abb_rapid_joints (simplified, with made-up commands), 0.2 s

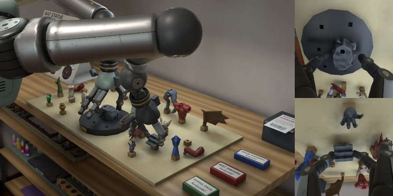R joints 107 54 -124 131 -61 -25 70, 469 -250 50, 35 1 -94, 0 100 1, 35, tips 0 -27 144, 23 87 141, 0 25 146, -23 92 137. L joints 102 8 -111 97 -70 10 -1, 479 -7 63, -2 1 -100, 100 1 -2, 64, tips 0 42 144, 23 -103 129, 0 -40 146, -23 -103 129. Torso joints 712. Base. Camera -264 -1044 638, 61 69 -39, 75 -66 0
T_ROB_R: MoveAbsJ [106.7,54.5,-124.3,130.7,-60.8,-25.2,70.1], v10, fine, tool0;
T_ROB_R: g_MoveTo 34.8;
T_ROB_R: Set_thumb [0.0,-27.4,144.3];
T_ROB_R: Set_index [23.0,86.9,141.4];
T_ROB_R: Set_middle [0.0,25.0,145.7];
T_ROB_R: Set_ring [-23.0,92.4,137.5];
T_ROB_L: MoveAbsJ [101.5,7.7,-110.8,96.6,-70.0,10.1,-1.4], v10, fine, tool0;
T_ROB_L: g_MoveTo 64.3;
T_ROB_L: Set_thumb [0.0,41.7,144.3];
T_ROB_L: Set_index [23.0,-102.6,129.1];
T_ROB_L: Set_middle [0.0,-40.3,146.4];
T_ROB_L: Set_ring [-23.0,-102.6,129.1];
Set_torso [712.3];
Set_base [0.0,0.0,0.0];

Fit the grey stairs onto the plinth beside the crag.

T_ROB_R: MoveAbsJ [108.1,54.3,-123.6,131.5,-62.6,-23.9,71.7], v50, fine, tool0;
T_ROB_R: g_MoveTo 20.2;
T_ROB_R: Set_thumb [0.0,6.2,129.5];
T_ROB_R: Set_index [23.0,89.2,139.8];
T_ROB_R: Set_middle [0.0,-21.2,118.4];
T_ROB_R: Set_ring [-23.0,89.3,139.2];
T_ROB_L: MoveAbsJ [103.0,8.2,-109.7,97.5,-71.1,11.3,-1.0], v80, fine, tool0;
T_ROB_L: g_MoveTo 64.6;
T_ROB_L: Set_thumb [0.0,42.0,144.3];
T_ROB_L: Set_index [23.0,-102.2,129.3];
T_ROB_L: Set_middle [0.0,-40.0,146.4];
T_ROB_L: Set_ring [-23.0,-102.2,129.3];
Set_base [0.0,0.2,0.0];
